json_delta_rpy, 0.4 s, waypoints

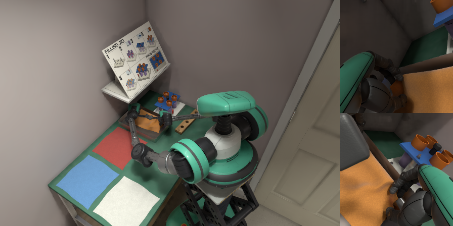R 560 -16 41, 25 3 -97, 79 -59 19, 24, tips 15 27 124, 24 66 125, 6 67 125, -10 40 66, -21 39 60. L 733 50 42, 36 -30 -88, -69 56 -47, 24, tips 15 -27 124, 24 -66 126, 6 -66 125, -10 -40 66, -21 -39 59. Base. Camera -395 659 1273, 56 -44 -70, -61 -79 1

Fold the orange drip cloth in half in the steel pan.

{"right": {"position": {"x": -4.6, "y": 12.3, "z": 25.7}, "grip": 0.24, "thumb": {"thumb_x": 0.2, "thumb_y": -0.4, "thumb_z": 0.2}, "index": {"index_x": 0.0, "index_y": 0.5, "index_z": 0.0}, "middle": {"middle_x": 0.0, "middle_y": -0.4, "middle_z": -0.1}, "ring": {"ring_x": -0.1, "ring_y": 0.4, "ring_z": -0.2}, "little": {"little_x": 0.0, "little_y": 0.4, "little_z": -0.4}}, "left": {"position": {"x": -4.9, "y": 12.0, "z": 25.2}, "rotation": {"roll": 0.1, "pitch": 0.1, "yaw": -0.1}, "grip": 0.24, "thumb": {"thumb_x": 0.0, "thumb_y": -0.3, "thumb_z": 0.0}, "index": {"index_x": -0.1, "index_y": -0.7, "index_z": 0.0}, "middle": {"middle_x": 0.0, "middle_y": 0.4, "middle_z": -0.1}, "ring": {"ring_x": 0.0, "ring_y": -0.1, "ring_z": 0.2}, "little": {"little_x": 0.3, "little_y": 0.0, "little_z": 0.0}}, "base": {"forward": 0.0, "left": 0.1, "turn_left": 0.0}}
